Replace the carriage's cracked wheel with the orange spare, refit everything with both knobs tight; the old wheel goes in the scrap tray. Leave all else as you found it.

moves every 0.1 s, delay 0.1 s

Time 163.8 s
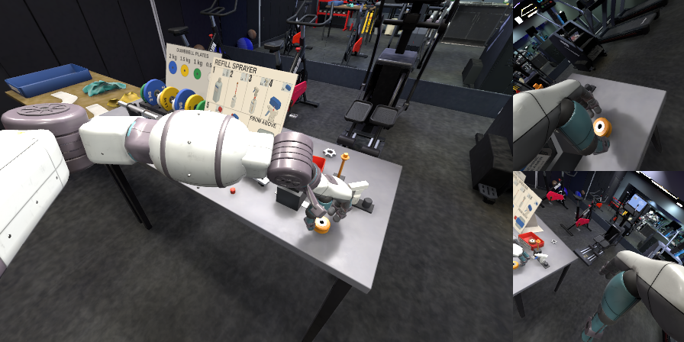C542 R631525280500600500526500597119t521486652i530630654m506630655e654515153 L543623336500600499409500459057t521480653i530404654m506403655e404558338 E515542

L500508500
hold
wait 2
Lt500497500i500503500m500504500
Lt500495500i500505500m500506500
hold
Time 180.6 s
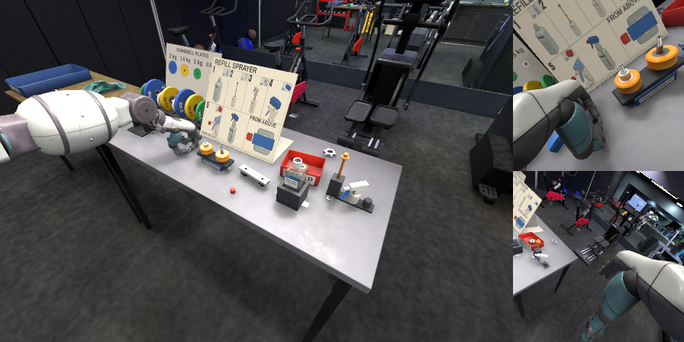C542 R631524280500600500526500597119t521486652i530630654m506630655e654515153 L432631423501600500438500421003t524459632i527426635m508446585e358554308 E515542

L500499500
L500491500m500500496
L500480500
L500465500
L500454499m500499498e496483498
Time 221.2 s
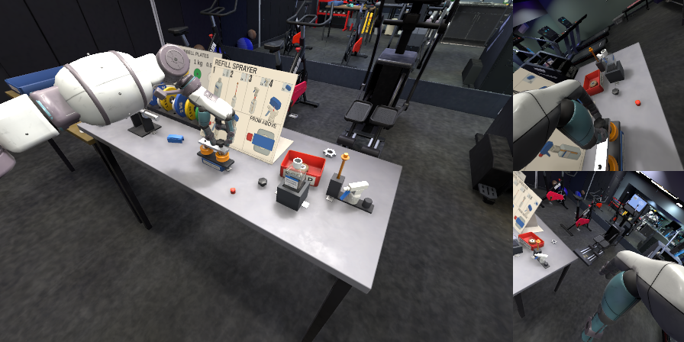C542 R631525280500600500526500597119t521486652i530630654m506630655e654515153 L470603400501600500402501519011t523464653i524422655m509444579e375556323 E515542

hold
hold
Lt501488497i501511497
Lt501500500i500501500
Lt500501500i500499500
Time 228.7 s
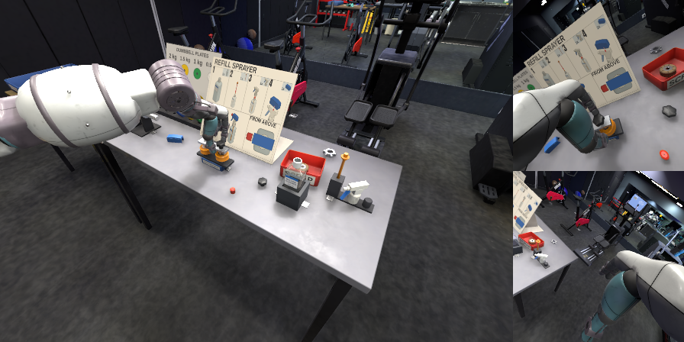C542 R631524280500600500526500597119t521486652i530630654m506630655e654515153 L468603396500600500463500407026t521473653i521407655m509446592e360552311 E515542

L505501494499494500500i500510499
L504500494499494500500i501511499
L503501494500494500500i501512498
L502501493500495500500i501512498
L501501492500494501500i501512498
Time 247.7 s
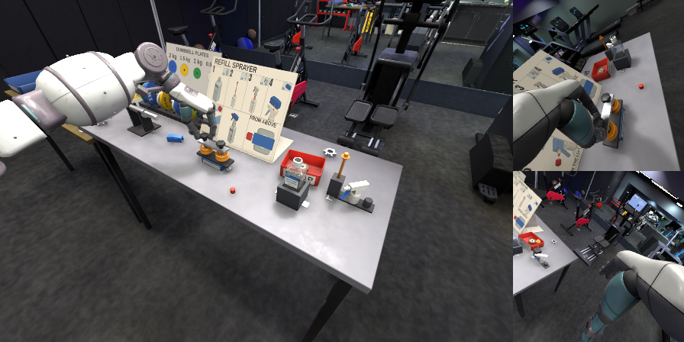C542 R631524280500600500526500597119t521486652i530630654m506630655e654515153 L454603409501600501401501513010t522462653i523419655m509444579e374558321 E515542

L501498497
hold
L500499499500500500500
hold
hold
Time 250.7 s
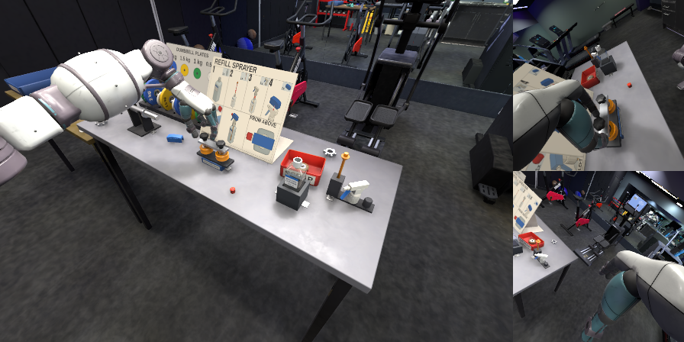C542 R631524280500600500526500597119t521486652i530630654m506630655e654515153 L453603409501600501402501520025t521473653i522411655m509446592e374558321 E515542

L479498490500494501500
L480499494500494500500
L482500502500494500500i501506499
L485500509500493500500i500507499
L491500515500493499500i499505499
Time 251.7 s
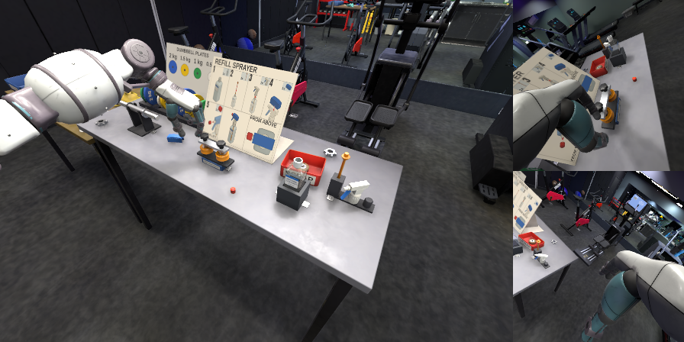C542 R631524280500600500526500597119t521486652i530630654m506630655e654515153 L444602413500600500400500499019t522472653i523421653m509446592e369557318 E515542

L520501494500494501500i497486502
L520502486500495500500i497483502
L517501479500495500500i496481503
L512502473500496500500i497484502
L499500477500495501500i498496500
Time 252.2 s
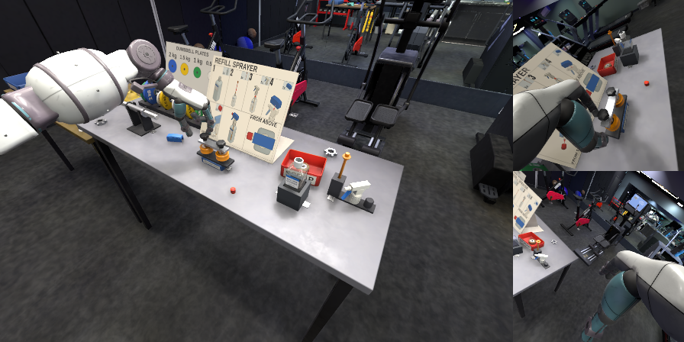C542 R631524280500600499526500597119t521486652i530630654m506630655e654515153 L451602409500600500401500487027t522472653i521405655m509446592e365556314 E515542

L491500484500495500500i501505500
L486502491500494499500i501508499
L484502497500494499500i501508500
L484500503500494500500i501509499
L486500509500494500500i499508499
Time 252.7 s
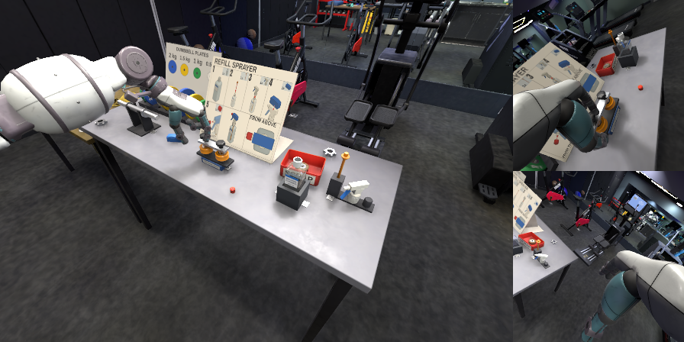C542 R631524280500600500526500597119t521486652i530630654m506630655e654515154 L446602403500600501403500477025t522472653i524408655m509446592e357556308 E515542

L490501516500493500500i498505499
L496501518500493500500i498500500
L504501516500493500500i498497500e507497508
L511500513500493500500i498494501
L517500508500493501500i498492501
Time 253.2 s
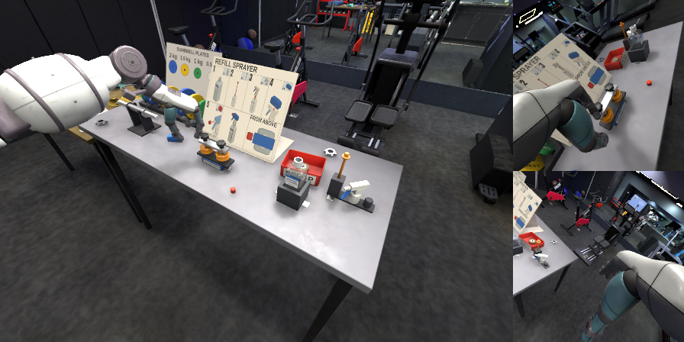C542 R631524280500600500526500597119t521486652i530630654m506630655e654515153 L443602409500600500406500466019t522472653i523420653m509446592e359555309 E515542

L520501502500494501500i497489501
L522501494500495500500i497487501
L521501486500495500500i497487501
L515501480500495500500
L506500481500495500500i499500500
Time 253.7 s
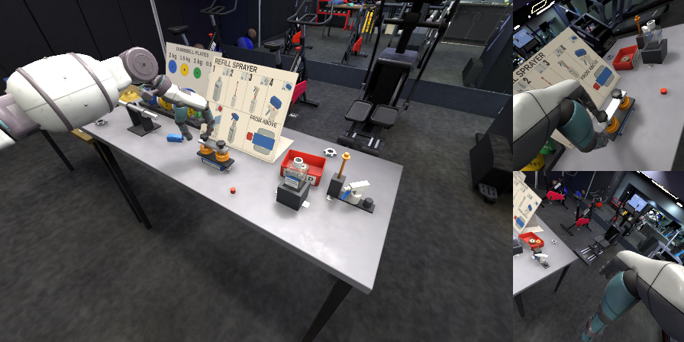C542 R631524280500600500526500597119t521486652i530630654m506630655e654515153 L450602409500600500410500457026t522472653i521406655m509446592e360555310 E515542

L501500489i500503500
Li501505500
Li501506500
L501501501i501507500
L499501499500499500500i500507500
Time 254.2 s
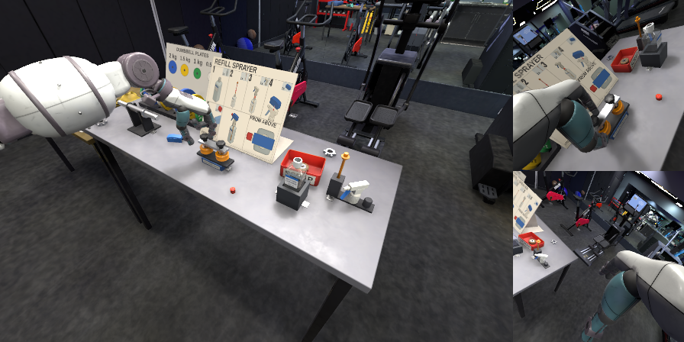C542 R631524280500600500526500597119t521486652i530630654m506630655e654515153 L452602404500600500412500453025t521472653i522408655m509446592e357555307 E515542

L495501493500495500500i500506499
L491501488500491500500i500506499
L486501489500489500500
L483501495500488500500i500505499
L484501502500488500500
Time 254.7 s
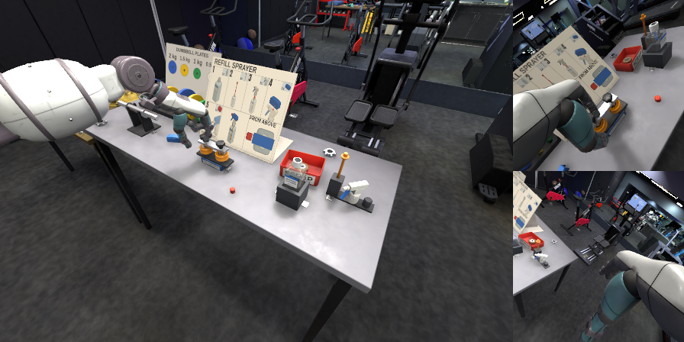C542 R631524280500600500526500597119t521486652i530630654m506630655e654515154 L449602400500600500418500443022t521472653i523414655m509446592e351553302 E515542

L488501508500488500500i499500500
L494501512500488501500i499498500e500496501
L499501514500488501500i499496501e504495506
L506500514500489500500i498493501e507498509
L512501512500489500500i498491502e509503510
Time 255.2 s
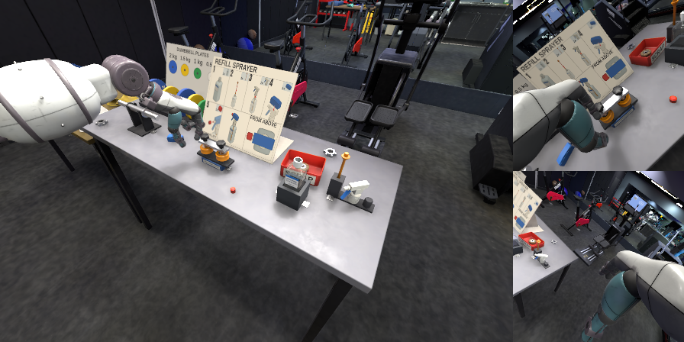C542 R631524280500600500526500597119t521486652i530630654m506630655e654515154 L444602405500600500432500427019t522472653i523419653m509446592e351551302 E515542

L519501508500489500500i498489502e510504511
L524501502500489500500i498489501e510503511
L524501493500490500500i498493500e507501508
L520501489500491501500
L511500491500494501500i500501500
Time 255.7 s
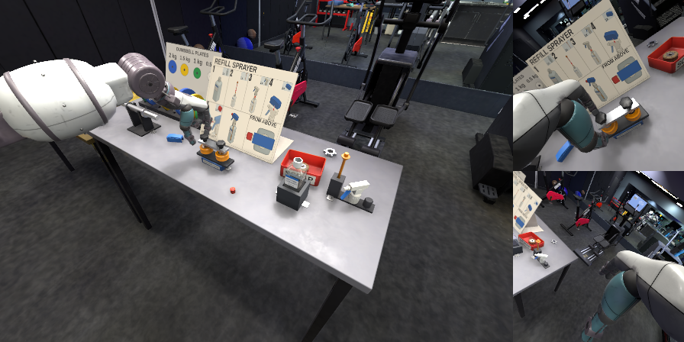C542 R631524280500600500526500597119t521486652i530630654m506630655e654515153 L452602406500600500448500415026t522472653i521405655m509446592e355552306 E515542

Li500504500
Li501505500
Li501506500
L500501500500500500500i501507499
L501501497500498500500i500507499
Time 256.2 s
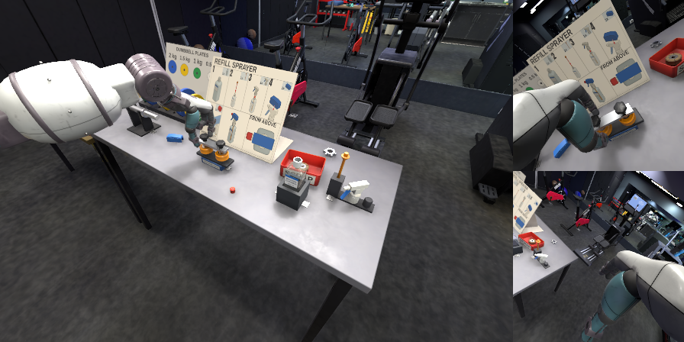C542 R631524280500600500526500597119t521486652i530630654m506630655e654515153 L455602405499600500451500413026t521472653i522407655m509446592e355552306 E515542

L501501495500495500500i500507499
L501500494500494500500i500507499
L501500493500494500500i501508499
L501500492500493500500i501510499
L500501492500493500500i501511498
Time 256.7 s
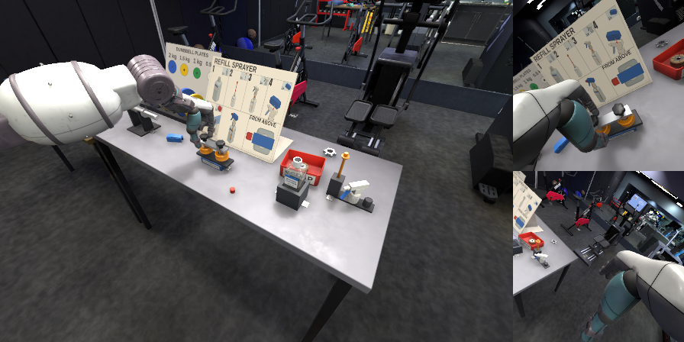C542 R631524280500600500526500597119t521486652i530630654m506630655e654515153 L456602403500600500458500409026t521472653i522407655m509446592e355553306 E515542

L500501492500493500500i501512498
L498500491499492500500i501513498
L497500491499492501500i502515498
L496501491500492501500i502517498
L495501491500491500500i501519497
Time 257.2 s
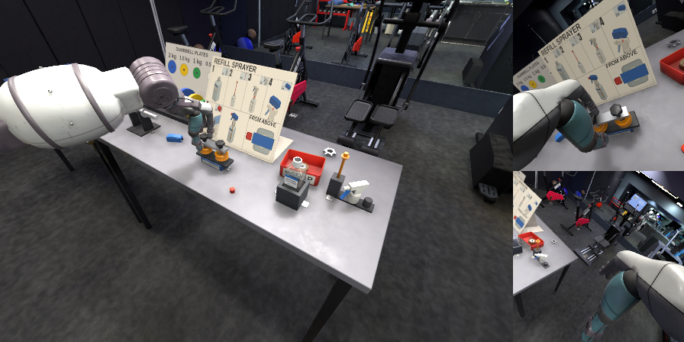C542 R631524280500600500526500597119t521486652i530630654m506630655e654515153 L456602400500600500469500405027t521472653i522404655m509446592e355553305 E515542

L494501491499490500500i501521497
L492501492499489501500i500523496
L489501493499488501500i501525495
L498499499500502500500i500527495
Li500529494
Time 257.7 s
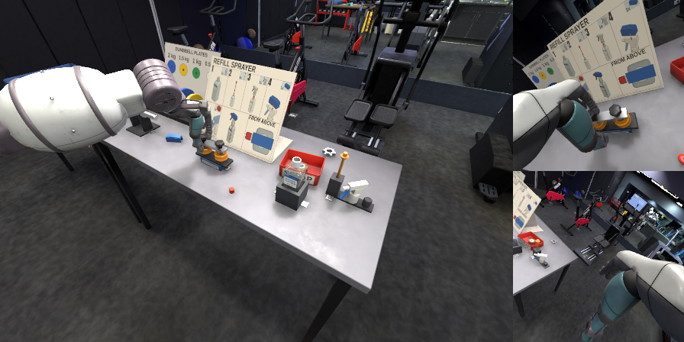C542 R631524280500600500526500597119t521486652i530630654m506630655e653515153 L456602398501600501484501401028t522472653i525403656m509446592e354553305 E515542

Li499510498
L499500500i498489503
Li497484504
Li498487503
L501500500i499493501
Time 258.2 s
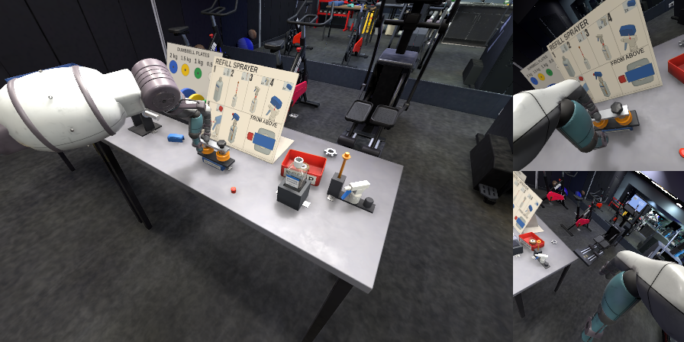C542 R631524280500600500526500597119t521486652i530630654m506630655e654515153 L456602398501600501478501402020t522472653i523417654m509446592e355554306 E515542

Li499494501
Li499494500
L500500500500498500500
L502497498500491500500i499494500
L503494497500484500500
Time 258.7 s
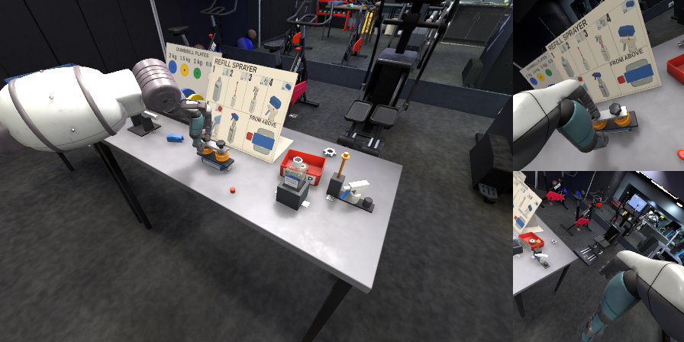C542 R631524280500600500526500597119t521486652i530630654m506630655e654515154 L456602398501600501479501402022t522472653i523414655m509446592e355554306 E515542

L502490501501481500500i499495500
L499489508500481500500
L497492520500484500500i499498500e516498516
L496498528500488501500i500502500e516497516
L496503527500493501500i500503500e514500513
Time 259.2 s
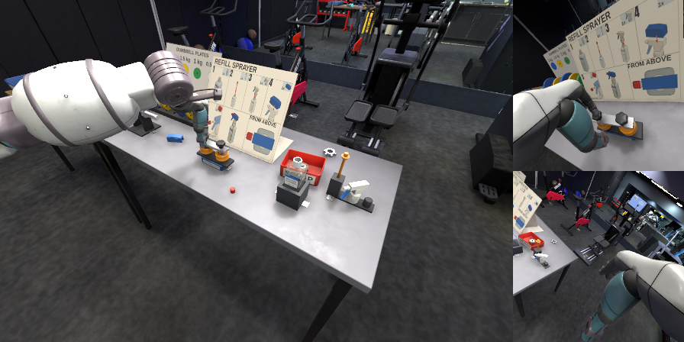C542 R631524280500600500526500597119t521486652i530630654m506630655e654515154 L456598403501600501511501401025t521472653i522408655m509446592e362554313 E515542

L497506520
L497512510i500502500
L499515503
L500511500
hold
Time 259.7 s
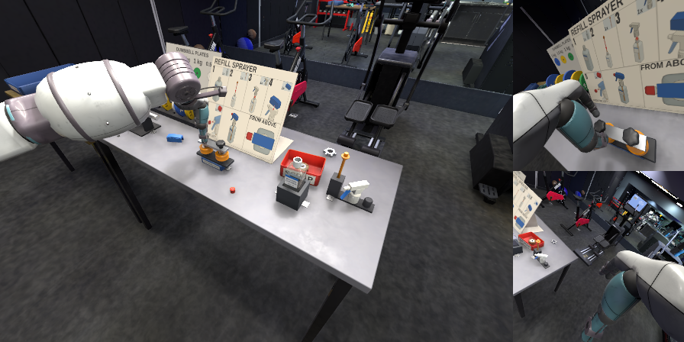C542 R631524280500600500526500597119t521486652i530630654m506630655e654515153 L455602410500600501515501401024t522472653i522411655m509446592e365555315 E515542

L500501500
hold
hold
Lt500499500
Lt500496500i501504500
Lt500495500i501505500
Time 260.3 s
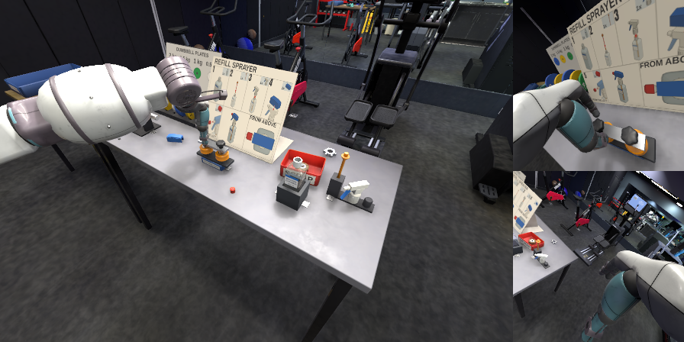C542 R631524280500600500526500597119t521486652i530630654m506630655e654515153 L455603410500600501515501401023t522472653i522411655m509446592e365556315 E515542

Lt500495500
Lt500495500i500505500
Lt500495500i500504500
Li500505500
Lt500501500i501505500
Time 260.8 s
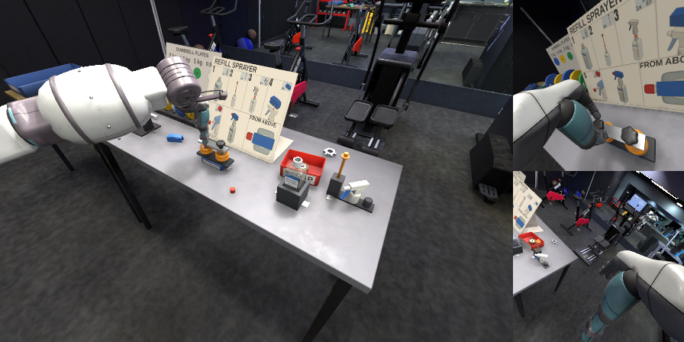C542 R631524280500600500526500597119t521486652i530630654m506630655e654515153 L455603409500600501515501401013t522465654i523418655m509446592e365556315 E515542

Li501505500
Lt500490498i501507498
Lt502475493i503519494m500500497
Lt503463486i505531487m500501496
Lt504462485i506533486
L500500500500507500500t504462485i506534485m500500496
L500500501500518500500m500500496
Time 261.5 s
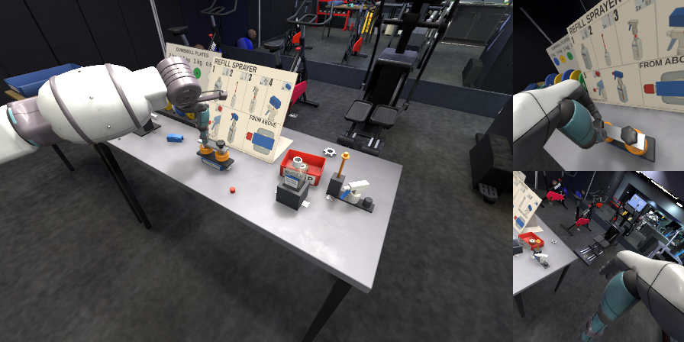C542 R631524280500600500526500597119t521486652i530630654m506630655e654515154 L455603409500600501514501401008t521463653i523422654m509447589e364556314 E515542

L500500501500525500500t504463485m500500496
L500500501500528499500m500500496
L501500501500529499500e489495490
L502500501500529499500t498464485m500500496
L502500501500524499500
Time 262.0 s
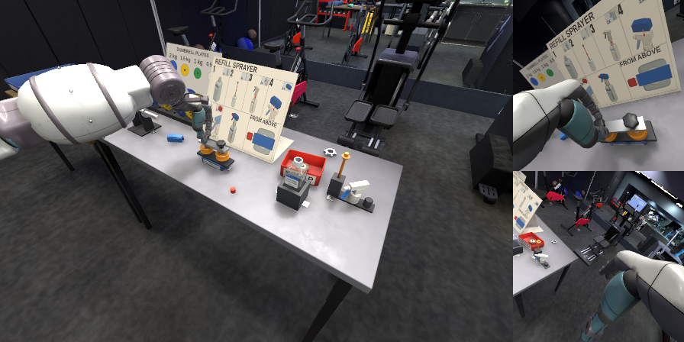C542 R631524280500600500526500597119t521486652i530630654m506630655e654515153 L455603410500600501475501403008t528462653i526422655m509446583e359555310 E515542

L502500500500517499500i504534485m500499497
L503500500500513499500
L501500500500498500500
L500500501t493465486m500499499
hold
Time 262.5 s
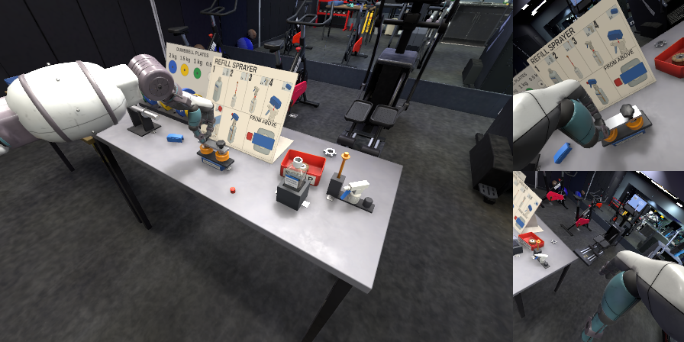C542 R631524280500600500526500597119t521486652i530630654m506630655e654515153 L455603409500600501453501412008t530462653i523422654m509445579e358554308 E515542

hold
Lt493464486
L500500501500502500500
L500500501500507500500
L500500501500513500500t491464485i506535484
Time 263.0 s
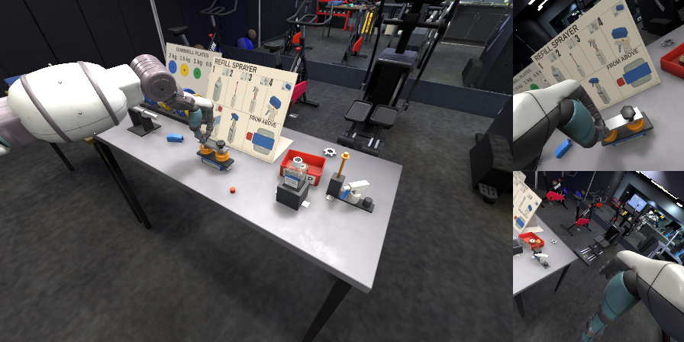C542 R631524280500600500526500597119t521486652i530630654m506630655e654515154 L454603410500600501455501411008t529462653i523422654m509444579e358555308 E515542

L500500501500517500500
L500500501500517500500
L501500501500511499500
Lt489465485
hold
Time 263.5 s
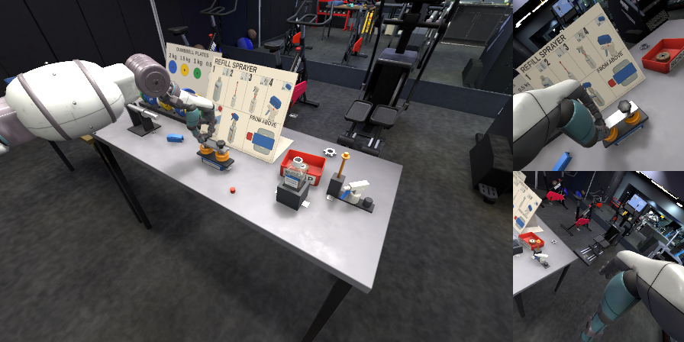C542 R631524280500600500526500597119t521486652i530630654m506630655e654515153 L454603410501600501437501422008t530462653i526422655m509444579e358555308 E515542

hold
L500500500500500500500
hold
Lt487465485
hold
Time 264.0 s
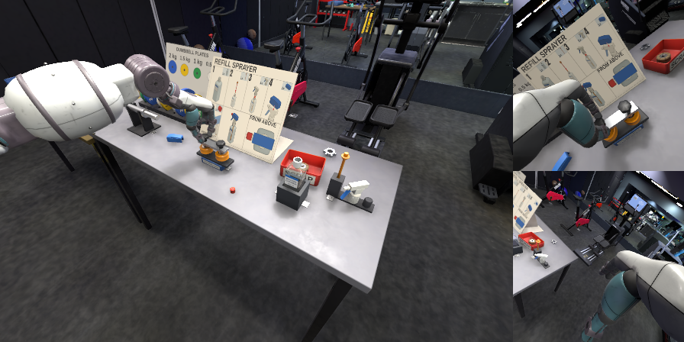C542 R631524280500600500526500597119t521486652i530630654m506630655e654515153 L454603409501600501438501421008t530461653i526422655m509444579e357555308 E515542

L500500500500500500500
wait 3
Lt493468488i504533486
Lt494486496i501515495
Lt500501500i501500500
Li502499500
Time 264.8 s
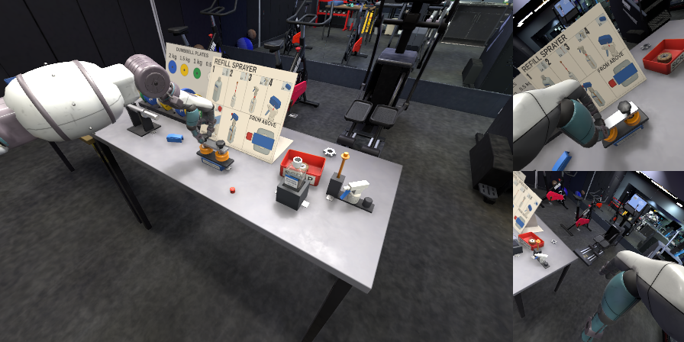C542 R631524280500600500526500597119t521486652i530630654m506630655e654515153 L454603409500600501439501421009t530462653i524421655m509444579e357555308 E515542

hold
Lt499500500i501500500
Lt498501500i500499500
Lt497507500i500495500m500501502
Lt493511500i498490500m500501507
Lt492514500i497488500m500502509
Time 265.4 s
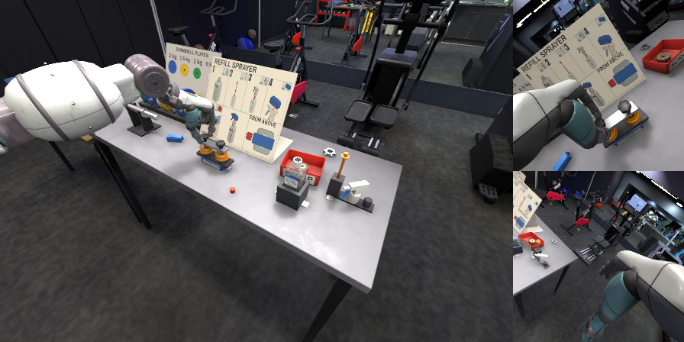C542 R631524280500600500526500597119t521486652i530630654m506630655e654515153 L454603409501600501438501421019t528469653i525415655m509445581e357555308 E515542

Lt494511500i497489500m500501509
Lt497510500i498489500m500500507
Lt499510500i499489500m500499505
Lt499508500
Li500497500
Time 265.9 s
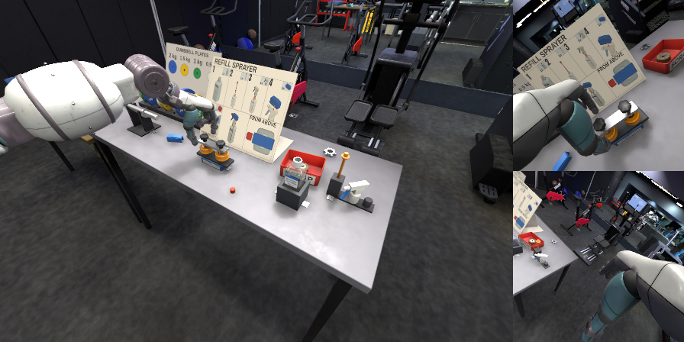C542 R631524280500600500526500597119t521486652i530630654m506630655e654515153 L454603409501600501438501421044t522485654i522397655m509446592e357555308 E515542

Lm500500501
hold
L500493500500502500500
L501484500499503500500
L496471503500501500500
L489462505500499500500
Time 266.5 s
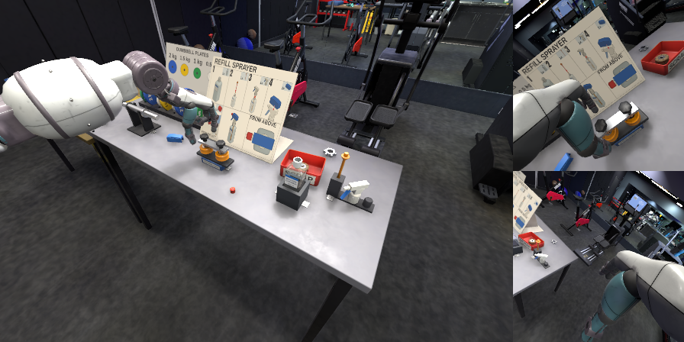C542 R631524280500600500526500597119t521486652i530630654m506630655e654515153 L454599410501600501436501423046t522488654i522397655m509446593e358553308 E515542

L474463509500497501500
L462473513500496501500e492488493
L455483516500495500500e491490492
L455487517500494500500e491492491
L463492514500495500500
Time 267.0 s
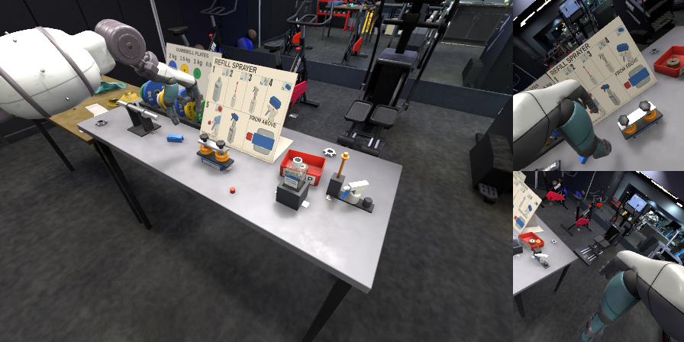C542 R631524280500600500526500597119t521486652i530630654m506630655e654515154 L438584416500600501441501419046t522488654i522397655m509446593e354548305 E515542

L473492511500497500500
L485497505500498500500
L494498502
hold
hold
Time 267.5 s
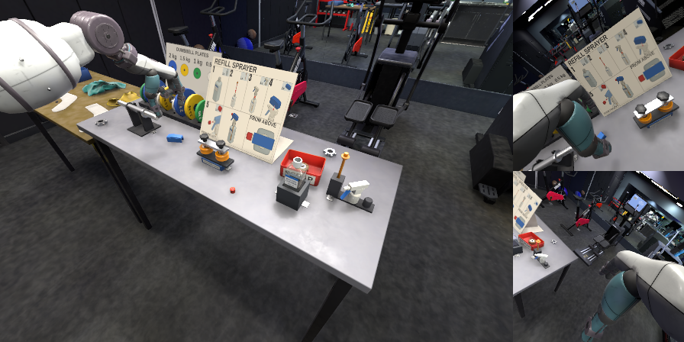C542 R631524280500600500526500597119t521486652i530630654m506630655e654515153 L428582419500600501445501416046t522488654i522397655m509446593e352548304 E515542

hold
hold
hold
hold
hold
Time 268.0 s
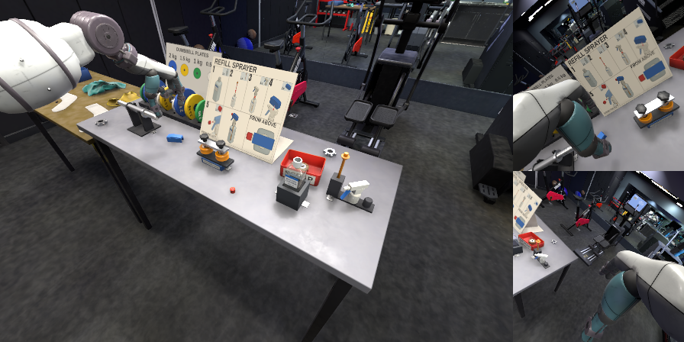C542 R631524280500600500526500597119t521486652i530630654m506630655e654515153 L428582419500600501445501416046t522488654i522397655m509446593e353548304 E515542

hold
hold
hold
hold
hold
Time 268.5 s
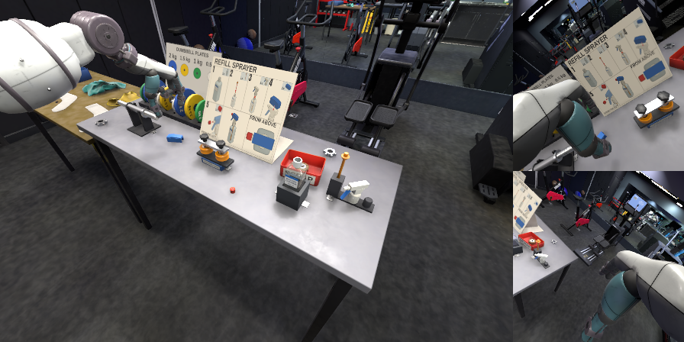C542 R631524280500600500526500597119t521486652i530630654m506630655e654515153 L428582419500600501445501416046t522488654i522397655m509446593e353548304 E515542

done
